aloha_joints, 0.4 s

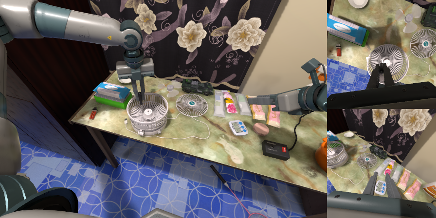R joints 79 59 -78 129 -120 59 40, 616 -187 214, 58 41 -71, 57 -82 0, 30. L joints 110 48 -115 114 -82 76 91, 553 261 160, 0 0 -100, 47 -88 0, 14. Torso joints 611. Base. Head 17 48. Camera 130 23 615, 63 20 -75, 30 -95 0
[1.915, 0.831, -2.004, 1.985, -1.433, 1.320, 1.583, 0.11, 1.382, 1.037, -1.357, 2.251, -2.093, 1.031, 0.703, 0.24, 0.611, 0.000, 0.000, 0.000, 0.303, 0.840]

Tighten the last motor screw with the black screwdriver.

[1.875, 0.840, -1.957, 1.982, -1.449, 1.348, 0.516, 0.00, 1.381, 1.036, -1.358, 2.250, -2.093, 1.031, 0.703, 0.24, 0.612, 0.000, 0.000, 0.000, 0.303, 0.840]
